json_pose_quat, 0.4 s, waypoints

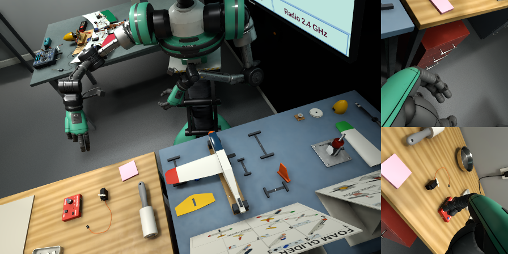R 521 -436 190, 3 -42 -91, 91 40 -15, 92, tips 15 -7 124, 24 100 125, 6 100 125, -10 40 66, -21 39 60. L 236 -162 99, -42 -76 -50, -86 16 48, 28, tips 15 -25 124, 24 -68 125, 6 -68 125, -10 -40 66, -22 -39 60. Base. Camera 984 132 861, -59 -14 -79, -5 99 -14
{"right": {"position": [0.521, -0.436, 0.190], "rotation": [0.128, 0.521, 0.826, -0.170], "gripper": 0.092, "thumb": [0.015, -0.007, 0.124], "index": [0.024, 0.100, 0.125], "middle": [0.006, 0.100, 0.125], "ring": [-0.010, 0.040, 0.066], "little": [-0.021, 0.039, 0.060]}, "left": {"position": [0.236, -0.162, 0.099], "rotation": [0.488, 0.639, -0.583, 0.119], "gripper": 0.028, "thumb": [0.015, -0.025, 0.124], "index": [0.024, -0.068, 0.125], "middle": [0.006, -0.068, 0.125], "ring": [-0.010, -0.040, 0.066], "little": [-0.022, -0.039, 0.060]}, "base": [0.000, 0.000, 0.000]}

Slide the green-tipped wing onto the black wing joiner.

{"right": {"rotation": [0.130, 0.521, 0.826, -0.169], "gripper": 0.090, "thumb": [0.033, 0.005, 0.125], "index": [0.024, 0.107, 0.123], "middle": [0.006, 0.105, 0.125], "ring": [-0.010, 0.040, 0.069], "little": [-0.021, 0.039, 0.061]}, "left": {"position": [0.236, -0.162, 0.100], "index": [0.024, -0.069, 0.125], "ring": [-0.010, -0.041, 0.066], "little": [-0.021, -0.039, 0.060]}}
